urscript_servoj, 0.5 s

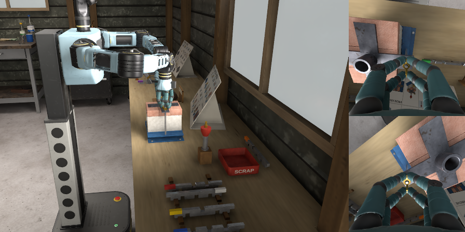R joints 91 51 -98 116 87 -83 4, 421 -168 181, 0 0 -100, 48 88 0, 0, tips 18 -7 130, 19 8 131, -19 7 131, -19 -7 131. L joints 89 19 -95 100 88 -85 -4, 420 9 181, 0 1 -100, -9 100 1, 0, tips 19 6 130, 19 -8 130, -19 -8 130, -19 6 131. Torso joints 752. Base. Camera 274 -1536 677, 13 92 -37, 99 -14 0
servoj([1.5859, 0.8875, -1.7060, 2.0213, 1.5255, -1.4510, 0.0702]) # right
rq_move(255) # right
set_thumb([0.018, -0.007, 0.130]) # right
set_index([0.019, 0.008, 0.131]) # right
set_middle([-0.019, 0.007, 0.131]) # right
set_ring([-0.019, -0.007, 0.131]) # right
servoj([1.5495, 0.3390, -1.6613, 1.7385, 1.5325, -1.4866, -0.0762]) # left
rq_move(255) # left
set_thumb([0.019, 0.006, 0.130]) # left
set_index([0.019, -0.008, 0.130]) # left
set_middle([-0.019, -0.008, 0.130]) # left
set_ring([-0.019, 0.006, 0.131]) # left
set_torso([0.752])
set_base([0.000, 0.000, 0.0000])

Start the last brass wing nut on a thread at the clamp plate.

servoj([1.5760, 0.8902, -1.6966, 2.0306, 1.5140, -1.4556, 1.3367]) # right
set_thumb([0.019, 0.007, 0.123]) # right
set_index([0.019, -0.016, 0.117]) # right
set_middle([-0.019, -0.019, 0.114]) # right
set_ring([-0.019, 0.020, 0.114]) # right
servoj([1.5677, 0.3401, -1.6815, 1.7507, 1.5303, -1.4679, -1.3238]) # left
set_thumb([0.019, -0.009, 0.123]) # left
set_index([0.019, 0.016, 0.116]) # left
set_middle([-0.019, 0.016, 0.117]) # left
set_ring([-0.019, -0.019, 0.115]) # left
set_base([0.000, 0.000, 0.0001])
